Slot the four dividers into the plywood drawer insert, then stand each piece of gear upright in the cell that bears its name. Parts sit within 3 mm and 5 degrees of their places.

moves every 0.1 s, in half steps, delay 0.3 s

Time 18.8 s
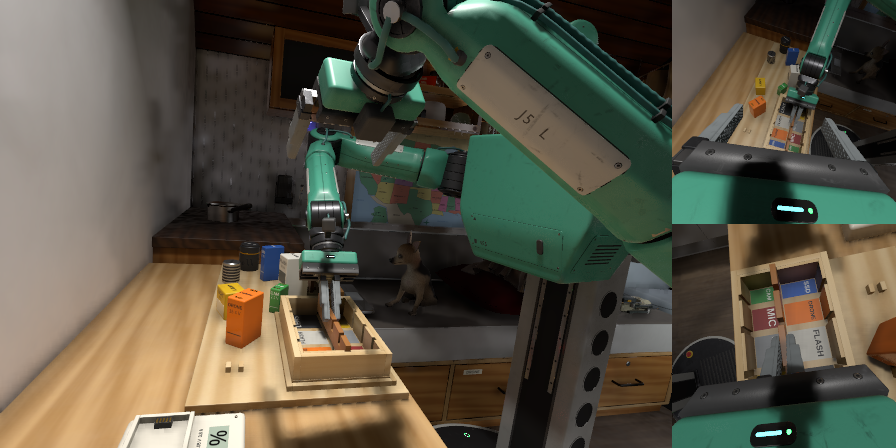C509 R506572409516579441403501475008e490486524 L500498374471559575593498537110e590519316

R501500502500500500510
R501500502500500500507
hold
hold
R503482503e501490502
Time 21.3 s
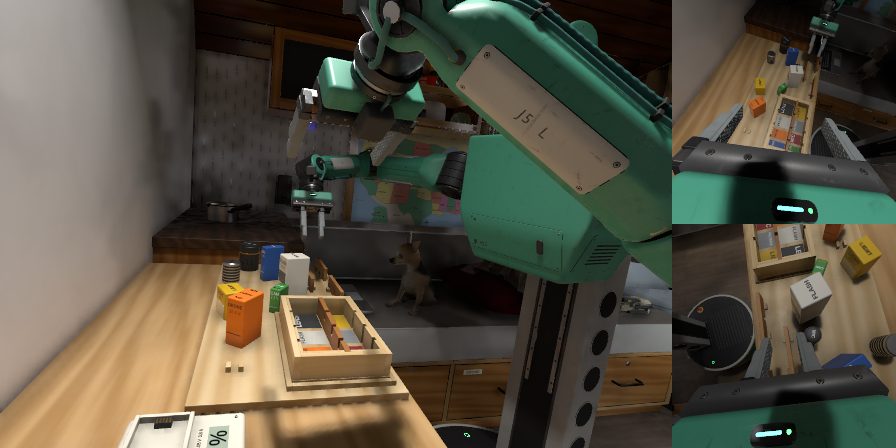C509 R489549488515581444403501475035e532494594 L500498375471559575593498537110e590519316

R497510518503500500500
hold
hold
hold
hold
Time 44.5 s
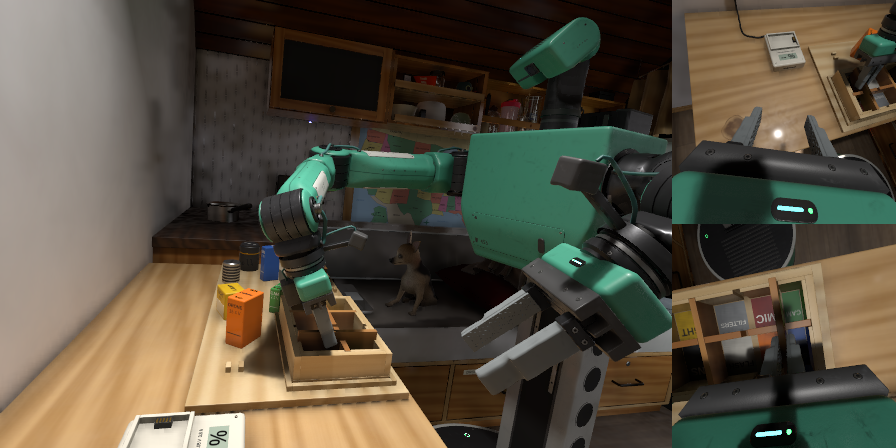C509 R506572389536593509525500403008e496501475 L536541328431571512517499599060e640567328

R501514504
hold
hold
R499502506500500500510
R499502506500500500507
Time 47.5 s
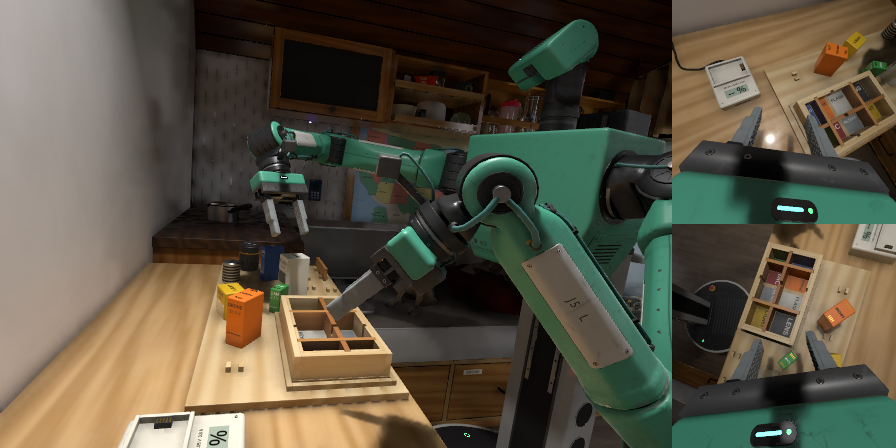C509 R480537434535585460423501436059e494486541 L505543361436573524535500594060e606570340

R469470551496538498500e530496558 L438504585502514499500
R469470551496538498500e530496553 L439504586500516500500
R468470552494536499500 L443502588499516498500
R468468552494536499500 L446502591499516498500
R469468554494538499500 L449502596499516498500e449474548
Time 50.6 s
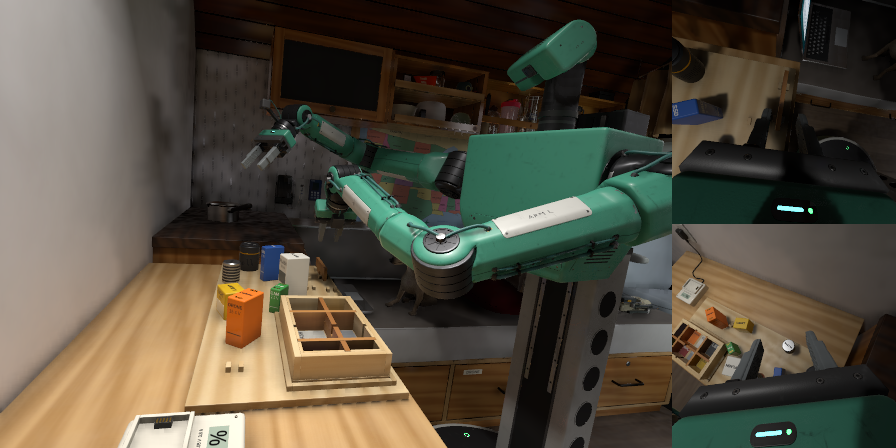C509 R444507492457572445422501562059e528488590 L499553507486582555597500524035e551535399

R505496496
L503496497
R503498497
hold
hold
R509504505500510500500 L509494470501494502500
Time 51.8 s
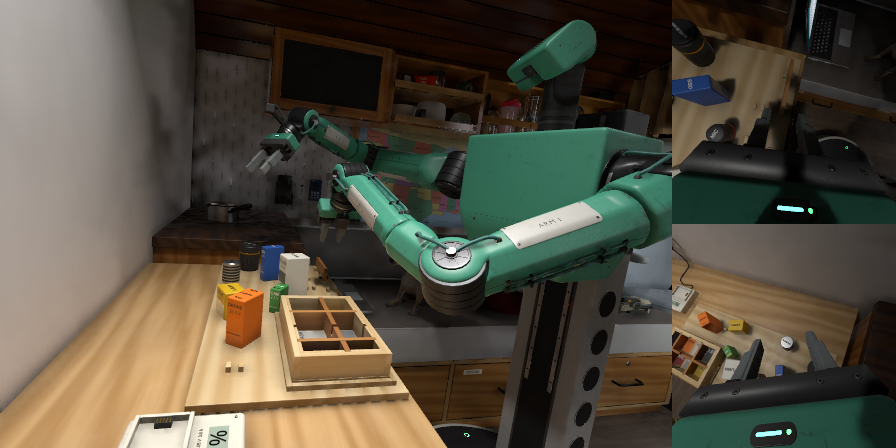C509 R446510494450572452432501573059e530489592 L501551495482581556595500531035e554541389

R528526518500536497500 L524496394503480500500e557562481
R528526518502536496500 L524494394503480500500e553552480
R531526519502538496475 L524494394500480500525e549542478
R531528519500538497500 L524494394500480500500e547536475
R531526519500538497500 L524494394501480502500e545532473
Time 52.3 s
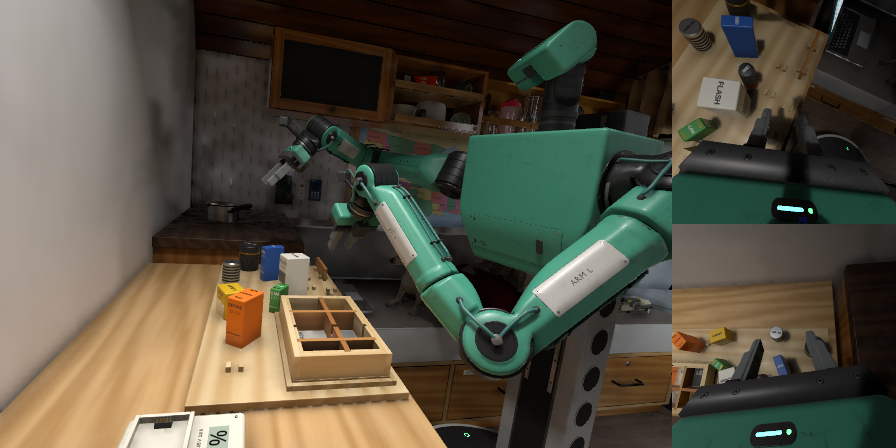C509 R454517499438574474462501592059e532491594 L507549466471579554588500548035e571565384

R531526519500538497500 L523494396501480502500e544528469
R531526519502538496500 L524492394501480502500e542522466
R532526517502536496500 L524492394501480502500e542518463
R532526517500536497500 L524492394501480502500e544514462
R532526517500538497500 L524492394501480502500e542510460
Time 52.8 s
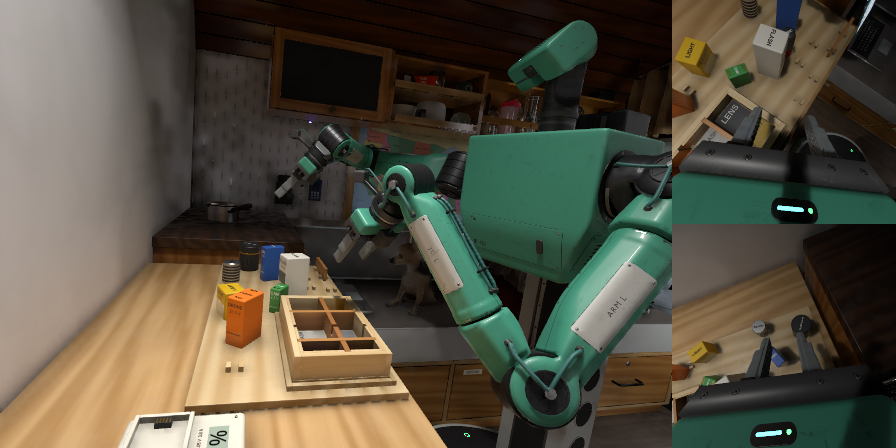C509 R461525505435576498497501600034e531491592 L513547437460578549577500564060e584575376

R532526517500538497500 L524492394501480502500e541508456
R532528517499538496500 L524494394501480502500e543506454
R535526518497538497500 L524494394503480503500e544504456
R535526518499538498500 L524492394503482503500e545502458
R534526516500536497500 L524492394500480503500e544500459
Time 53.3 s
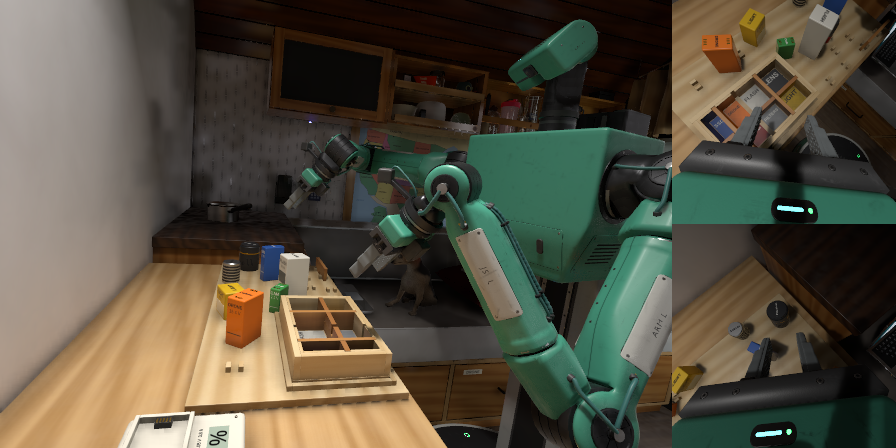C509 R470533510440578521533500595034e526490589 L519545408450576541563500577060e597579365

R534526516499536496500 L524492394500480503500e544498462
R535526518497538497500 L524494394501480502500e543498464
R537526516499538498500 L526492393501480502500e543496464
R536526515499538498500 L526492393500480503500
R536526515497538497500e488498489 L526494393500480503500
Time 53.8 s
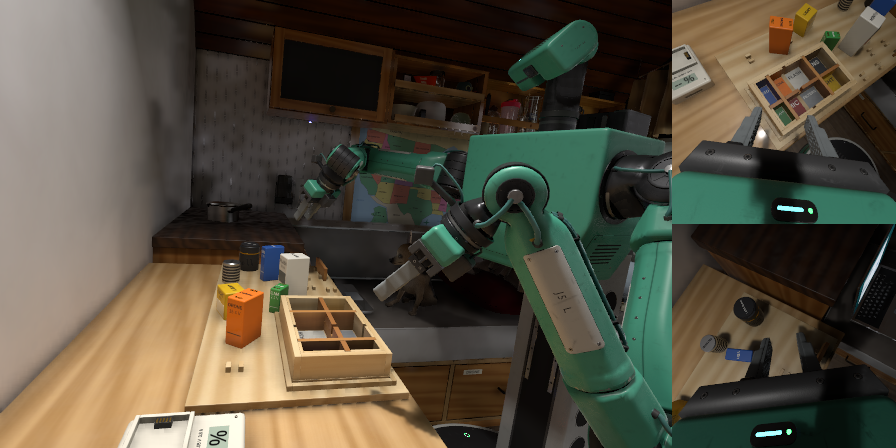C509 R479541515453579539564500577034e521489585 L525544379441574532548500588060e609579353

R536526515497538497500 L526494396500480503500
R536528515497538497500 L526492396501480504500
R536528515499536498500 L524492397501480504500
R531526513499532498500 L522492410500484503500
R525522508497524500500 L520494429500486500500
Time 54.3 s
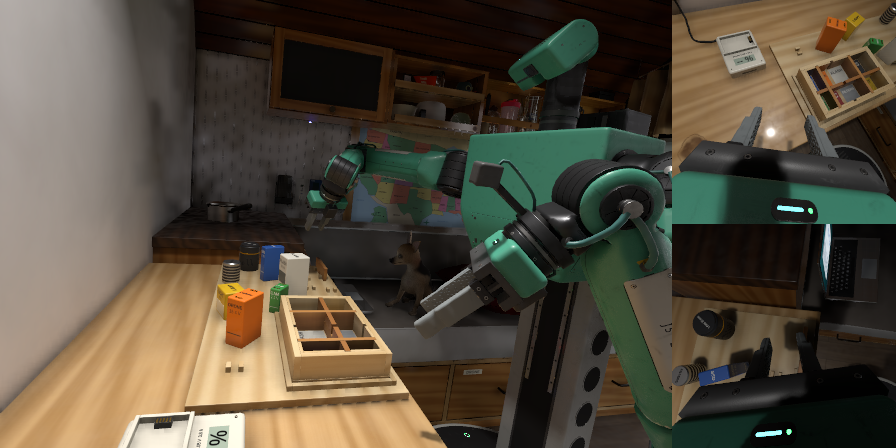C509 R488549520471581551587500549034e518490582 L531542349434572521530500595060e621578344

R514512504497514500500 L512498461
hold
hold
R503498500 L501498502
R503498500
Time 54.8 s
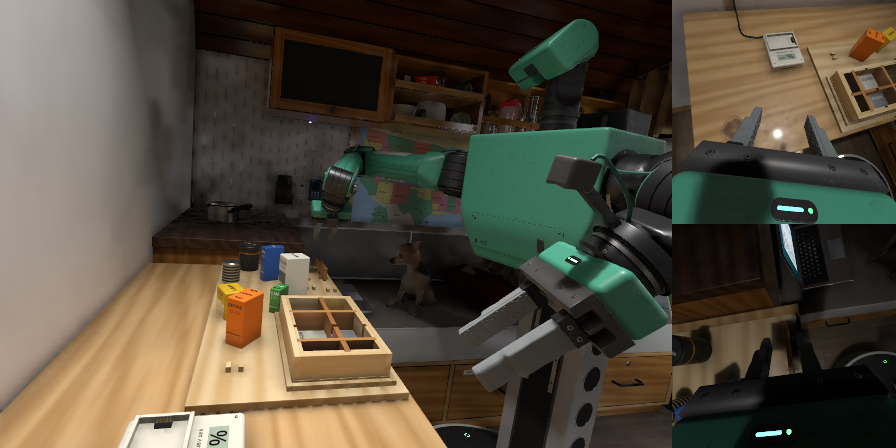C509 R495555522486582555597500525034e518492582 L536541328431571513517499599060e626576339

hold
hold
R501500502 L501500502
hold
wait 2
R503496495490500498500
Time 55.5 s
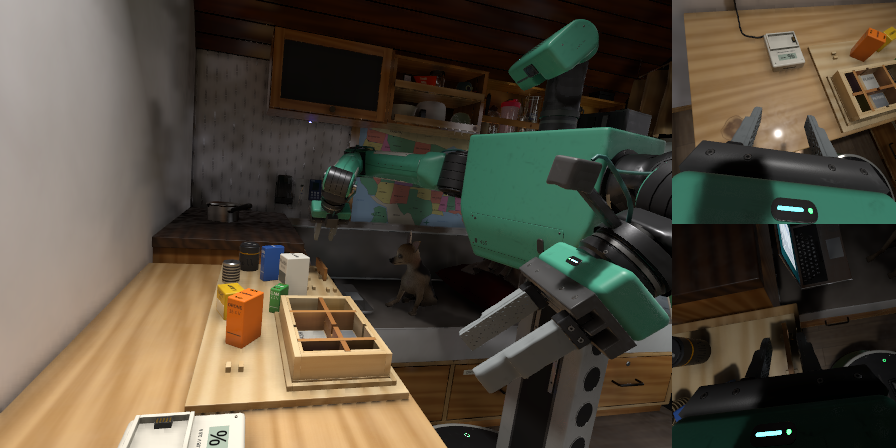C509 R495556522486582555597499525034e518492582 L536541328431571512517500599060e627576339

R504494489481500495500
R504492486474500493500
R506492482470500491500
R508490475468500493500
R509490470472500494500
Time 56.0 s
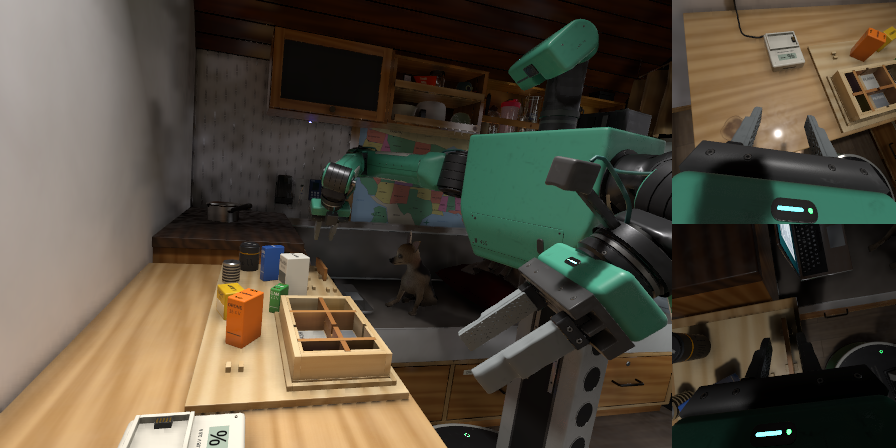C509 R495555521488588547597499525034e520493584 L536541328431571512517500599060e626576339

R508492475494500499500
R506492482519500505500
R504494486532500507500e439480442
R504496492533500509500e443480441
R503496497529500507500
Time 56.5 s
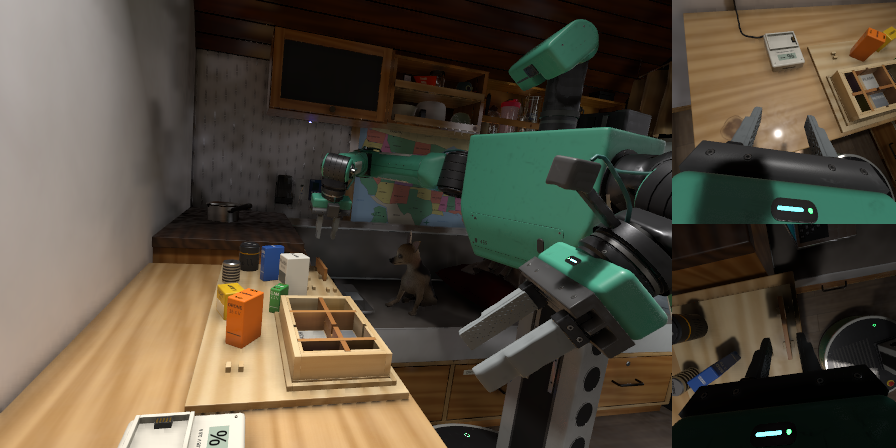C509 R497553515492594532597500525034e525493588 L536541328431571512517500599060e627576339

R504496499522500505500
R503498500512500505500
R503498500504500502500
hold
hold
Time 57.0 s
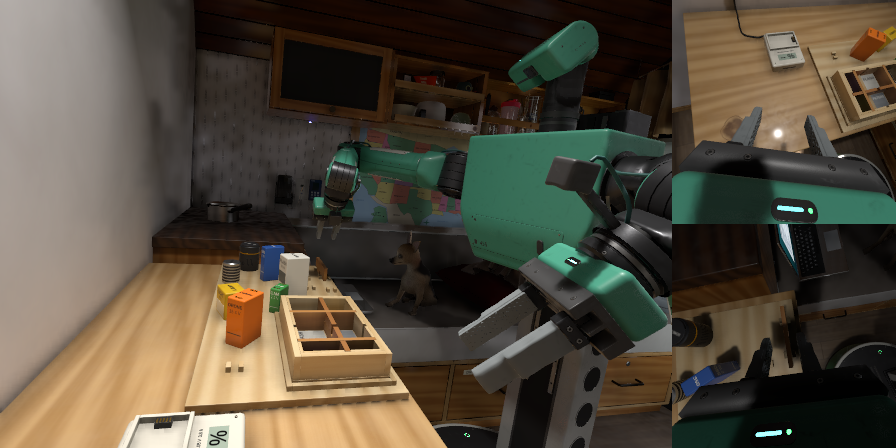C509 R497552513486582555597499525034e512489575 L535541328431571512517500599060e626576339

R502500496490500498500
R504500492481500495500
R505500488472500494500
R506500485468500493500
R506498479467500491500
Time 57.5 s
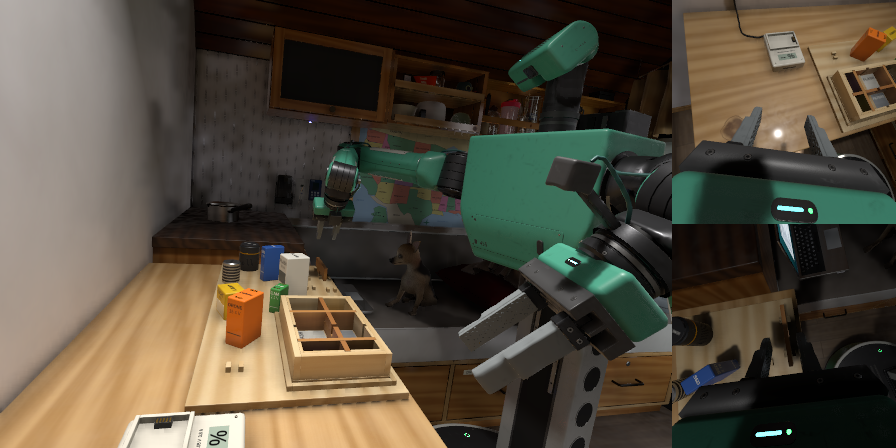C509 R497553512487585551597499525034e512489575 L535541328431571512517500599060e626576339

R508498478472500492500
R508498481496500498500
R505498488521500506500
R502498490530500509500
R502498496533500509500e449482435
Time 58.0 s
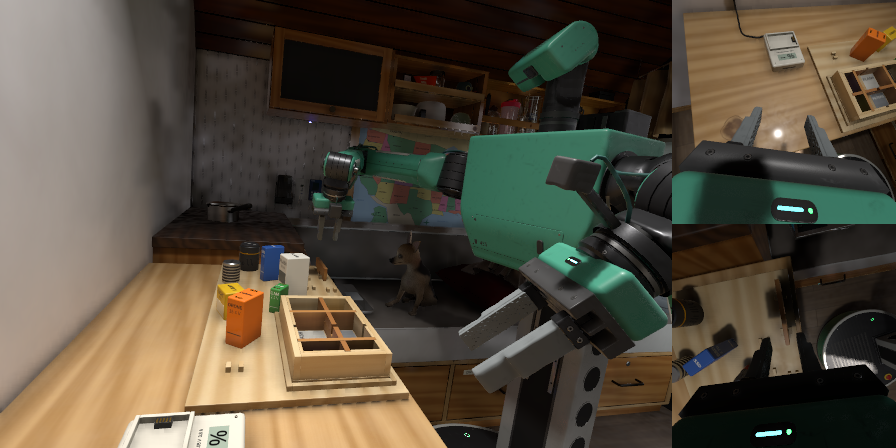C509 R499553508494596528597499525034e519492583 L536541328431571512517500599060e626576339

R503498500529500507500e459474443
R503496500524500507500e468472451
hold
R503498500504500502500
hold
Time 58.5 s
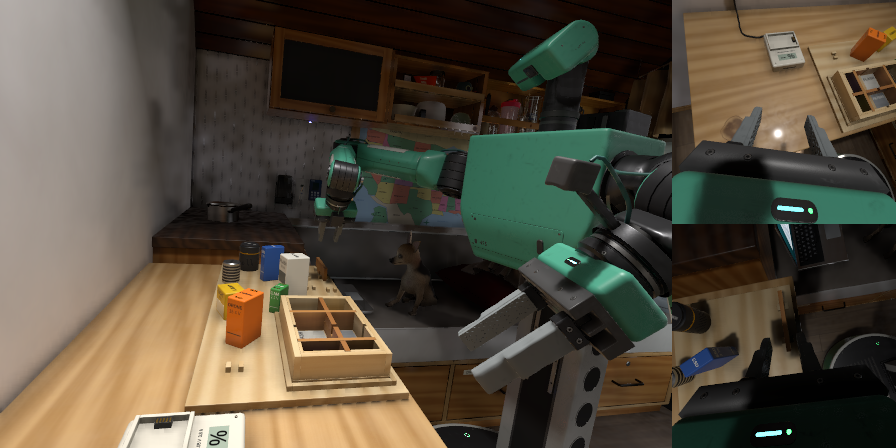C509 R499553506487584553597499525034e508487569 L535541328431571512517500599060e626576339

hold
R499532506
R496566511
R496584514499500498500e495528497 L501498502
R497586515e495526497
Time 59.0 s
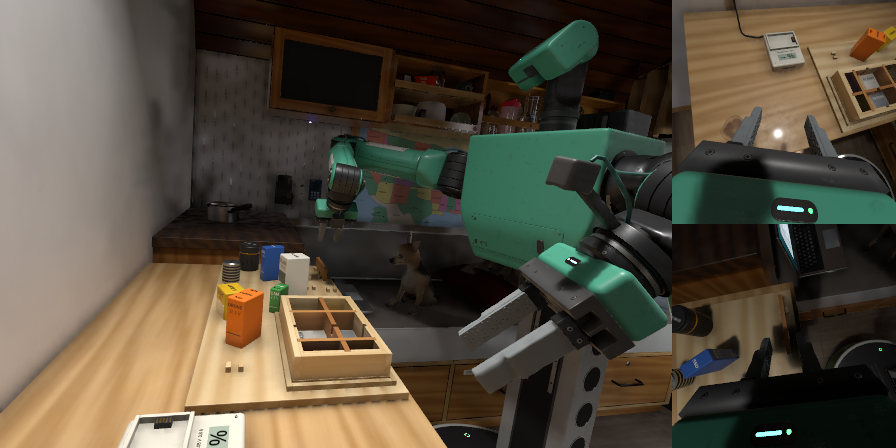C509 R499553506486582556597500525034e506485566 L536541328431571512517500599060e626576339

R499574514
R500558510
R501532504
R501508502
hold
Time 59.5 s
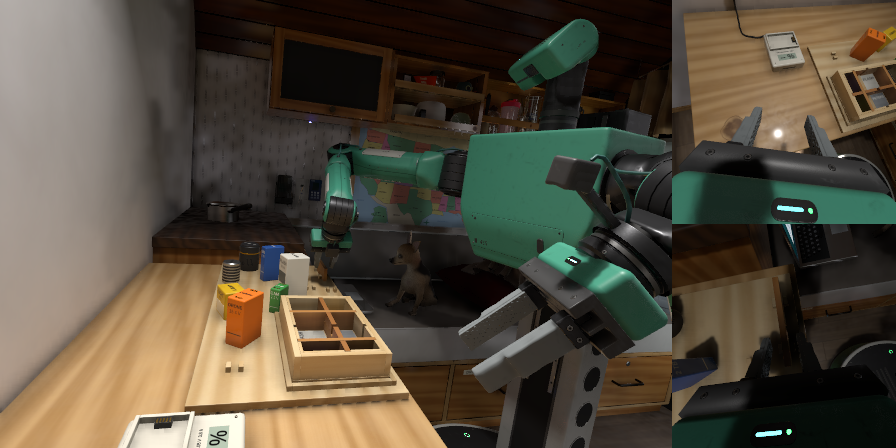C509 R498575510487582556597499525034e504493565 L536541328431571512517500599060e626576339

R503498500500500500466
hold
R501498502
hold
hold
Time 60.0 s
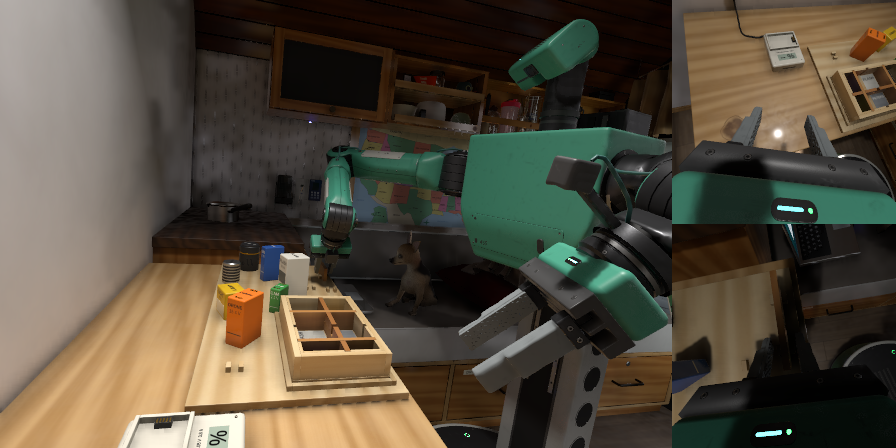C509 R498578510487582556597499525020e504495565 L536541328431571512517500599060e626576339

hold
R502468490500496500500
R505438475500490500500
R508434450500478500500e481468464
R511446426501468502500e466468440
R513452415501464502500e463472427
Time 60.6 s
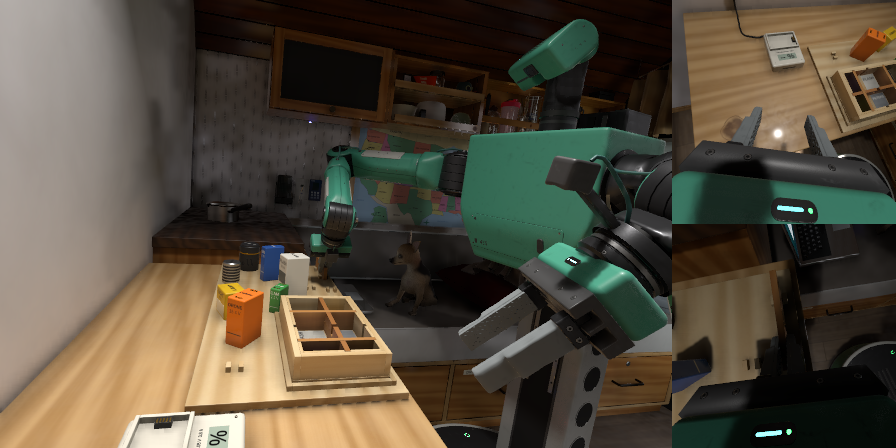C509 R498575509486582555597499526008e504494565 L535541328431571512517500599060e626576339

R514456413500462500500e468474423
R514458413500462500500e471472420
R514458413500464500500e475472422
R513456412500464500500e483452416
R513458412500462500500e489438418
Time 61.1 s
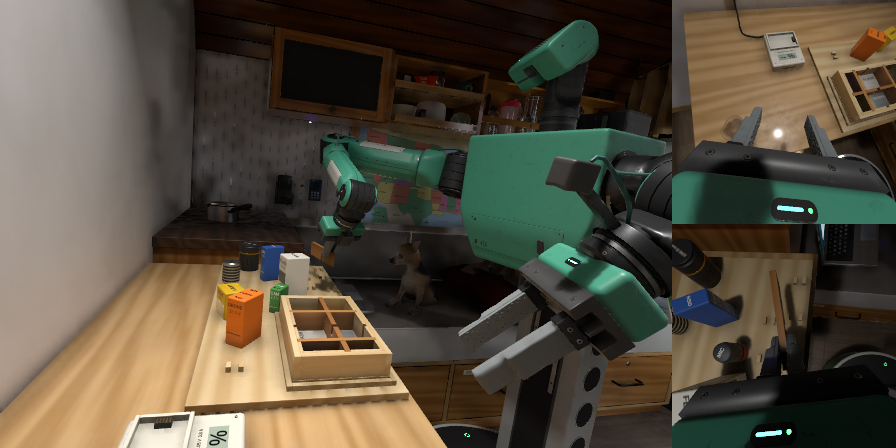C509 R500560490470582549585499553008e497486549 L535541328431571512517500599060e626576339

R514462413498462501500e495450424
R514466413497462500500e498468429
R514478413499462498500
R514492413500462500500
R514506413498462501500
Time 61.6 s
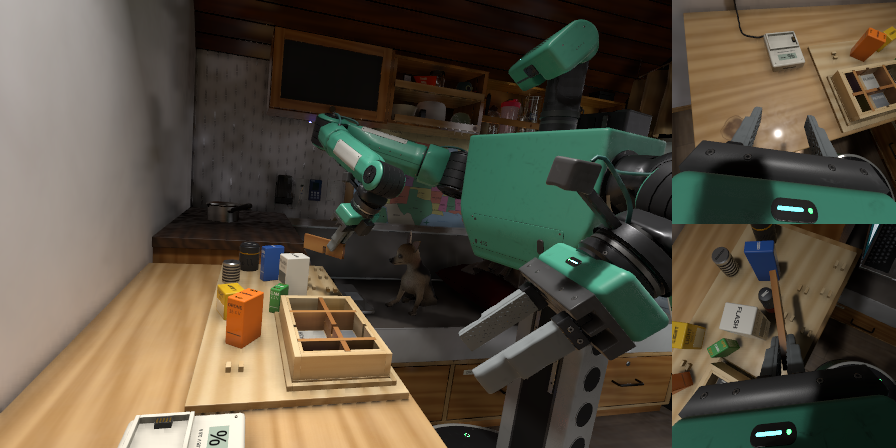C509 R503549465455582535561499579008e493474526 L536541328431571512517500599060e626576339

R516516412498462501500
R516524412500462500500e501510429
R514528413499464498500e505514431
R517530414497464500500e504516439
R517530414497462500500
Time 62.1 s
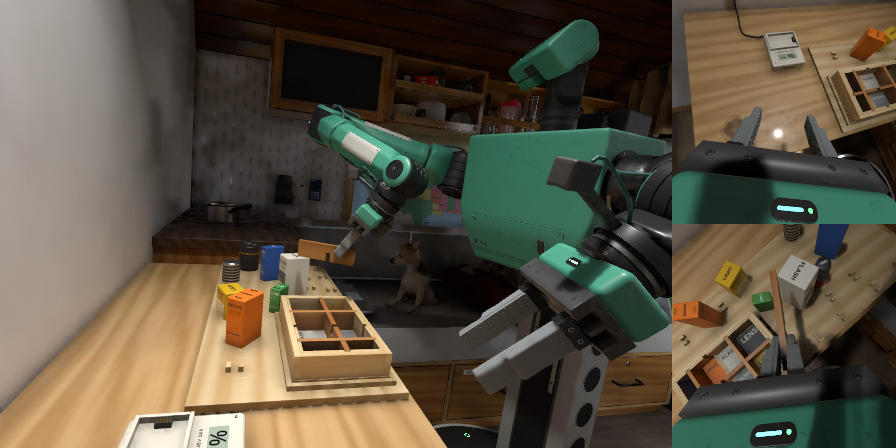C509 R507549441446582517528499596008e492472507 L536541328431571512517500599060e626576339

R517530414500460500500e502536449
R515530418500464500500
R512534430497470500500
R509536448497476500500
R507522474498486501500
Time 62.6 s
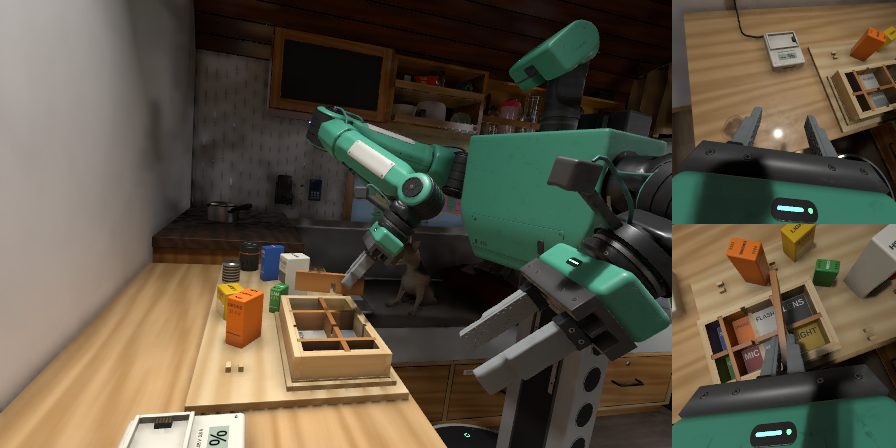C509 R511557416444583497492499600008e493478489 L536541328431571512517500599060e626576339

hold
hold
R501500504
hold
hold
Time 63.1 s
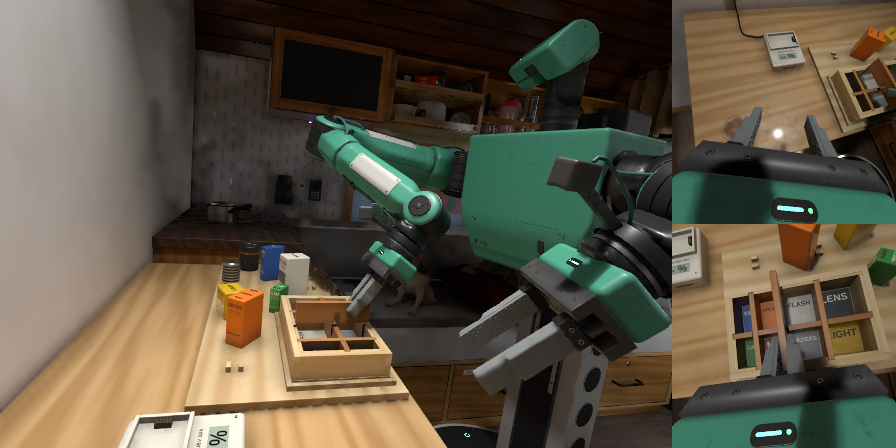C509 R513564403445582486475499597008e494483482 L536541328431571512517499599060e626576339

R500498503
R498498504
hold
hold
hold
R501502504
